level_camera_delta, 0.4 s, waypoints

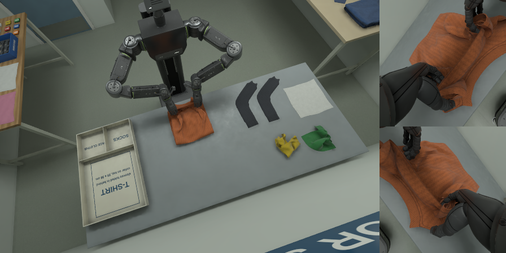R -202 1147 576, -11 98 19, 51 22 -83, 51, tips 12 8 105, 18 70 105, 3 73 105, -11 71 102, -23 72 92. L -33 1147 630, -2 98 22, -7 -22 97, 51, tips 13 -8 104, 17 -71 105, 3 -71 105, -11 -71 102, -23 -73 92. Base. Camera 1187, -6 93 35, 100 7 0

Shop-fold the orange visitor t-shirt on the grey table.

R486504545502500501499t500500500i499505500m502493499l500499500 L486503544503500500501t500500500i500500500l500500500 B500500500
